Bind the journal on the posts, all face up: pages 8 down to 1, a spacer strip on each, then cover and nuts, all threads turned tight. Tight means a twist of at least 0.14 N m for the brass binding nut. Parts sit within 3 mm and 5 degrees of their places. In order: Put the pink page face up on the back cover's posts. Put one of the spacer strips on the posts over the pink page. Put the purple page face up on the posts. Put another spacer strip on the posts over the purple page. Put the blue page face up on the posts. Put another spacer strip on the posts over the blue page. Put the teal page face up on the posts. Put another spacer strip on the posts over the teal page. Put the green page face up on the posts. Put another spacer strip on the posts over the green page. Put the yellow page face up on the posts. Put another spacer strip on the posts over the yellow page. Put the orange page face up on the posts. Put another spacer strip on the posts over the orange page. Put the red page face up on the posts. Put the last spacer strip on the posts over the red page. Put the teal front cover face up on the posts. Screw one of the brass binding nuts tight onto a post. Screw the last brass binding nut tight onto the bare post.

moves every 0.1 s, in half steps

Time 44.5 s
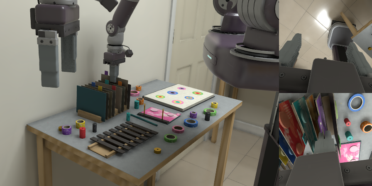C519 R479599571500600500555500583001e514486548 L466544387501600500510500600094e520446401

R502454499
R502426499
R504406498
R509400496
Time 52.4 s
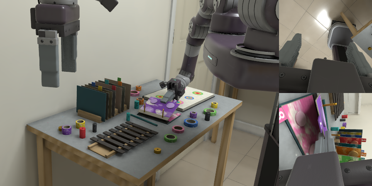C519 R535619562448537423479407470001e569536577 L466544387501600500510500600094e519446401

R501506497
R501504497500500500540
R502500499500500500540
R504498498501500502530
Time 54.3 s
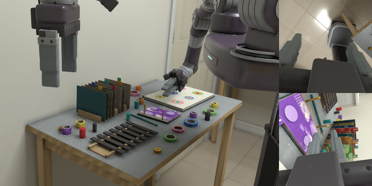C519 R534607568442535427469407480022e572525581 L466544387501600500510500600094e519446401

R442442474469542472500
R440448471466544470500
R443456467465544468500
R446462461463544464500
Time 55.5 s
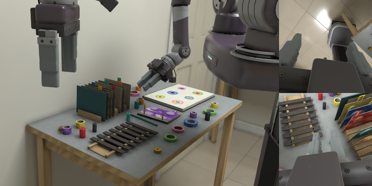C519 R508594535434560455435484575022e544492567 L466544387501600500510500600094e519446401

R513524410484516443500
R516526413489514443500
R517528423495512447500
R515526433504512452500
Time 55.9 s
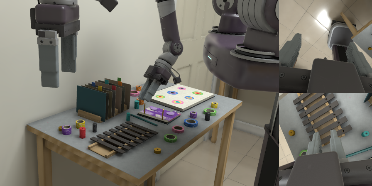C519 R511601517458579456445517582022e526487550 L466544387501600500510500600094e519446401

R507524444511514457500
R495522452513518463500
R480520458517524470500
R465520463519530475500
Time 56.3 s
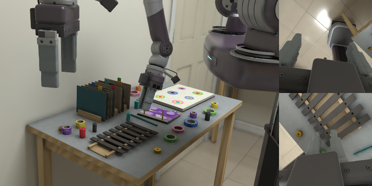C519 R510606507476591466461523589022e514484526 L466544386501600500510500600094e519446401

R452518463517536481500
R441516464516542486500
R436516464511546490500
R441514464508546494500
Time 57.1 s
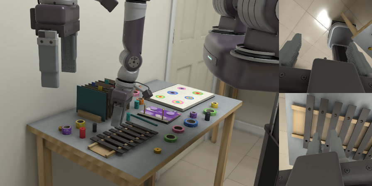C519 R485615488485599496531509595022e508490493 L466544386501600500510500600094e520445401

R469536453499542483500e477544460 Le498502501
R480536458500536482500
R490534469501530484500
R497524484502520490500
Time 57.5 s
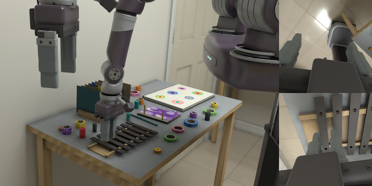C519 R480623478497600499557502582022e505500486 L465545386501600500510500600094e520446401

R500510496500510496500
R502502499
hold
R501498502
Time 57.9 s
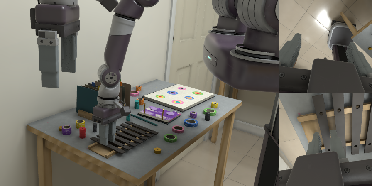C519 R480625477500600500561501579022e505503485 L466544386501600500510500600094e520445401

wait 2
R502498504
hold
R502498504
hold
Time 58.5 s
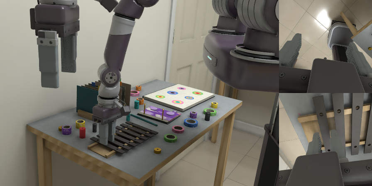C519 R480625478499600499561501579022e504503485 L466544386501600500510500600094e520446401

hold
hold
R503500501500502500500
R503504501
R501506502
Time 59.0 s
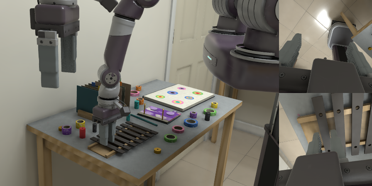C519 R480626478500600500562501579022e504503485 L466544386501600500510500600094e520446401

R501508502
R503508501
R503508501
R503506501
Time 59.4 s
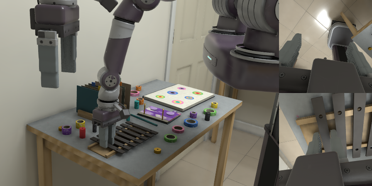C519 R480628478500600500561501579022e504505485 L466544386501600500510500600094e520446401

R501504502
hold
hold
R503498501500500500478
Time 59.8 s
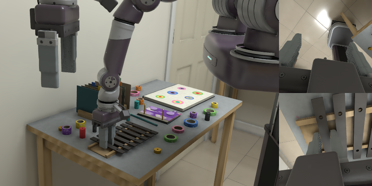C519 R480628478500600500561501579021e504506485 L466544386501600500510500600094e520446401

hold
hold
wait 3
R504488505
R508476512
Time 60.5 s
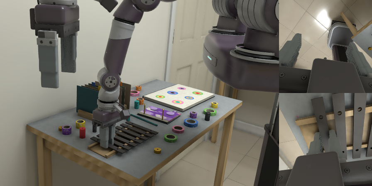C519 R480627478500600500561501579017e504505485 L465544386501600500510500600094e520446401

R519470531
R533468551500498500500
R549468572
R560468589500498500500
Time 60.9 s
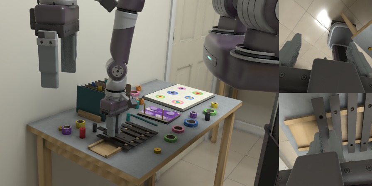C519 R486621488499600499561501579017e504496492 L466544386501600500510500600094e520446401

R564470598502498499500e494460571 Le498502501
R565474602502498499500e489466580 Le499502503
R567478601
R568482603499498498500
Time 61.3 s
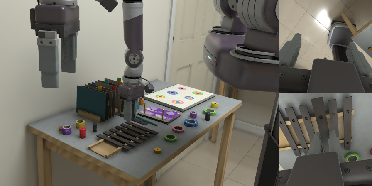C519 R500615510499600499559501580017e504488510 L466545386501600500510500600094e520446401

R565484602502496499500
R565488602502496499500
R565494600
R562498595502498499500
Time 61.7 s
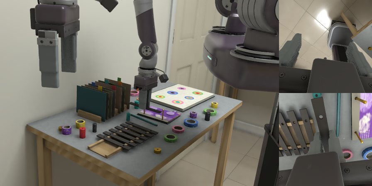C519 R513613532499600499558502582017e510486534 L466544386501600500510500600094e520446401

R550506578
R538512562502498499500
R524512537
R514510520500498500500
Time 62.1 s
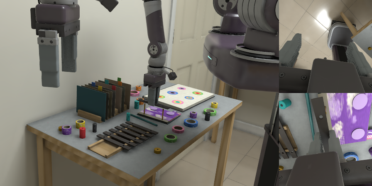C519 R522615546499600499556501583017e517488549 L466544387501600500510500600094e520446401

R506506508
hold
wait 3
R502500499
hold
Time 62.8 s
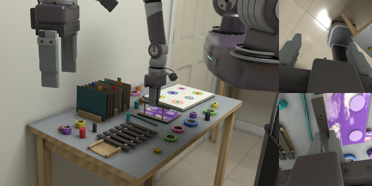C519 R522616547499600499556501583017e518489551 L466544387501600500510500600094e520446401

hold
R501498497
hold
hold
R503500501
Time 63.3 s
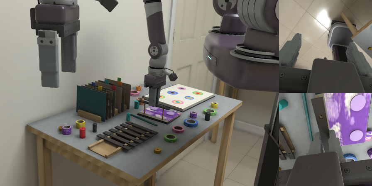C519 R522616546499600499556501583017e518489550 L466544387501600500510500600094e520446401

R502502499502500499500
R502506499
R502508499
R502508499
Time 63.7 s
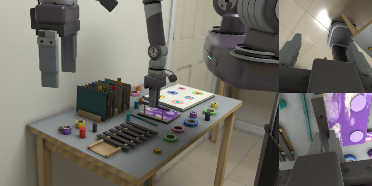C519 R522617546500600500556500583017e517491550 L466544387501600500510500600094e520446401

R502506499
hold
R502500499
hold
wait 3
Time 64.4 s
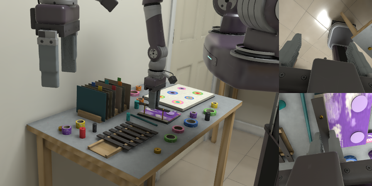C519 R522618546500600500556500583017e517492550 L466544387501600500510500600094e520446401

R502500499499498498500
R502502499
R502504499
R502504499
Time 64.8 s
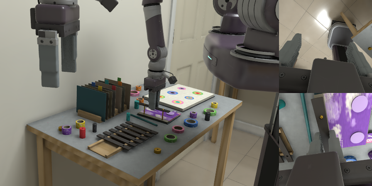C519 R522619546500600500555500583017e517492550 L466544386501600500510500600094e520446401

R502498499
hold
hold
hold
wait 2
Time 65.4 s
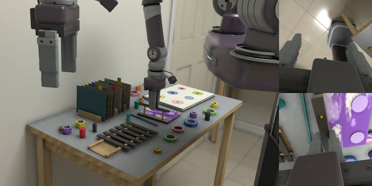C519 R522619546501600500555500583017e517492550 L466544387501600500510500600094e520446401

R503498501498500501510
hold
hold
R500500500501500502500
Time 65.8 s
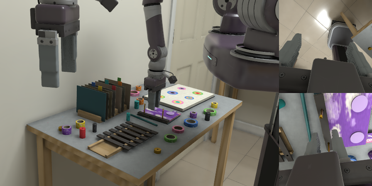C519 R522619546500600499555501583027e517492551 L466544387501600500510500600094e520446401

R500502500
R502504499
R502506499
R502508499
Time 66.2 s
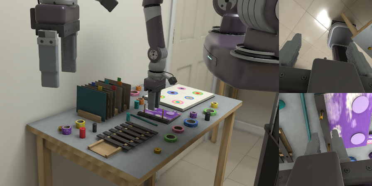C519 R522620546500600499555501583027e517493551 L466544387501600500510500600094e520446401

R502508499
R502508499
R502508499
R502510499
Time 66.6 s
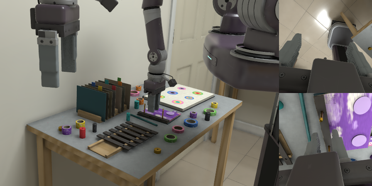C519 R522622546500600499555501583027e517495551 L466544387501600500510500600094e520446401

R502510499
R503508501
R503508501
R502508499
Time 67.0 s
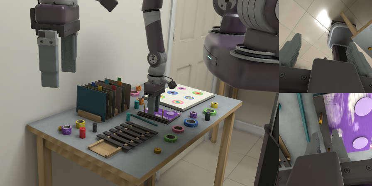C519 R522624546500600499555501583027e517498551 L466544387501600500510500600094e520446401

R500508500
R500508500
R502510499
R502510499
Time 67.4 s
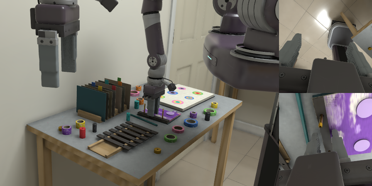C519 R522627546500600499555501583027e517500551 L466544387501600500510500600094e520446401

R502508499
R502504499
R502502499
hold
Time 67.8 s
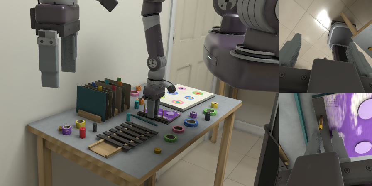C519 R522628546500600499555501583027e516502551 L466544387501600500510500600094e520446401

R502500499
hold
hold
R500480500
R496460500502498499484
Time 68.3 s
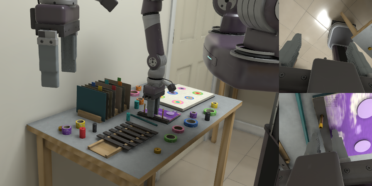C519 R522626546500600499555501584027e517500551 L466544387501600500510500600094e520446401

R482438500
R466420498
R449410500
R432408501
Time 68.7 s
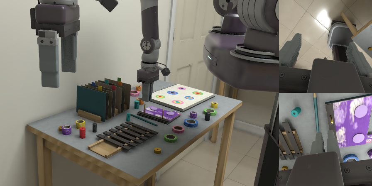C519 R513608546500600500554500584011e516484546 L466544387501600500510500600094e520446401

R417416502500502500500
R407426504
R396440505
R388454506498500501500
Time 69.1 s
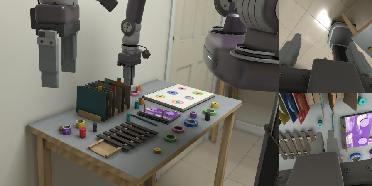C519 R491593547500600501555500584011e515471537 L466544386501600500510500600094e520446401

R388470506496500502500
R392484506495500504500
R406496507495500504500
R427508505
